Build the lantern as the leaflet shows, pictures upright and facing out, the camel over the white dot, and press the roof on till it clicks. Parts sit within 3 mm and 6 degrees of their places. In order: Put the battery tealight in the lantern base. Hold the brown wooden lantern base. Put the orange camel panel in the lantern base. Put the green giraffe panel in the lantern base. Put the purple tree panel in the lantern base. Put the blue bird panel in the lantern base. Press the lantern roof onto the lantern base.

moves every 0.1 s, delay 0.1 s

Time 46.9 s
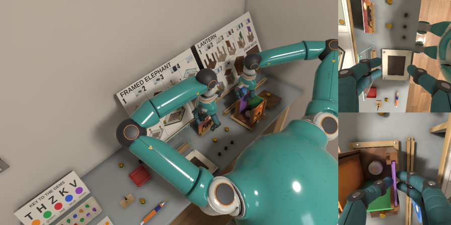C546 R572714467496600508434492574006t500488645i512511646m488511646e648648457 L518684404500600500566500425045t500531645i512469646m488469647e458636361

R500495500t500495500i500504500m500504500
R500489500500501500500
R500483500500507500500
R500481500499515500500
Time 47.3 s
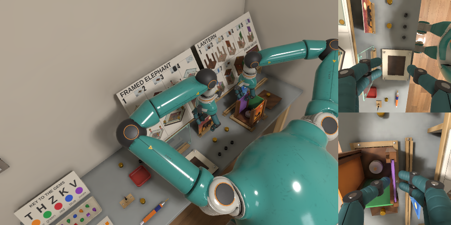C546 R572710467497600508437492577016t500483645i512516646m488516646e648647456 L518684404500600500566500425045t500531645i512469646m488469647e458636361

R500483501499526500500
R501486503499534500500
R502489505498538500500
R501491506498539500500e495497501
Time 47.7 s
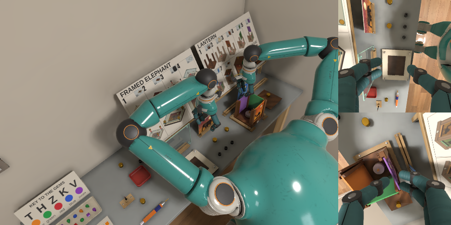C546 R572704469500600507478493597016t500483645i512516646m488516646e646644456 L518684404500600500566500425045t500531645i512469646m488469647e458636361

R502494508499540500500e495499502
R502496510499540500500
R503497512498539500500
R503498513499539501500
